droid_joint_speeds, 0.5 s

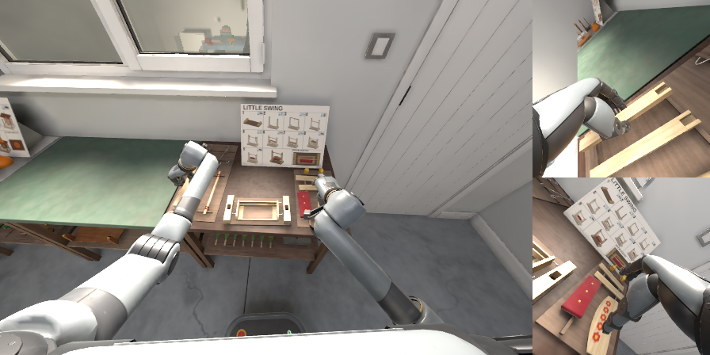R joints -6 31 -28 129 -14 -69 37, 505 -214 893, 26 -17 -95, 96 3 26, 94, tips 17 -8 123, 29 102 125, 6 102 125, -13 40 66. L joints 36 10 -9 58 -19 -92 93, 658 330 815, 2 -3 -100, -15 -99 2, 17, tips 16 -30 123, 25 -63 125, 6 -63 124, -13 -40 60. Torso joints 663. Base. Camera 130 -3 1416, 67 -3 -74, -4 -100 0

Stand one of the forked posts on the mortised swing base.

[0.01, 0.00, 0.00, 0.00, 0.00, 0.00, 0.00, 0.03, 0.000, 0.000, 0.000, 0.000, 0.000, 0.000, 0.000, 0.000, 0.000, 0.000, 0.000, 0.000, -0.59, 0.08, -0.12, 1.34, 0.56, 0.06, -0.15, 0.97, 0.000, 0.000, 0.000, 0.000, 0.000, 0.000, 0.000, 0.000, 0.000, 0.000, -0.002, -0.005, -0.001, 0.000, 0.000, 0.000]
